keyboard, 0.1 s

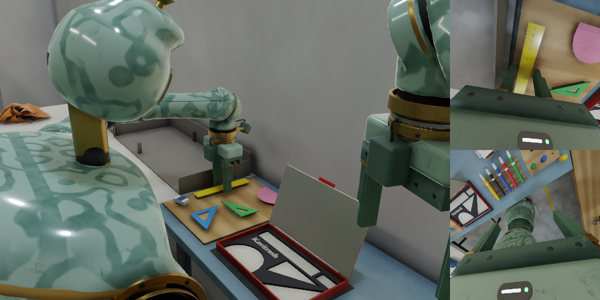R 175 236 336, 0 100 0, 27 0 -96, 110. L -6 473 947, 0 100 0, 54 0 -84, 35. Base. Camera 1369, 0 37 93, 100 0 0

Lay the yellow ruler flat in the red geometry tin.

L> r1 x12
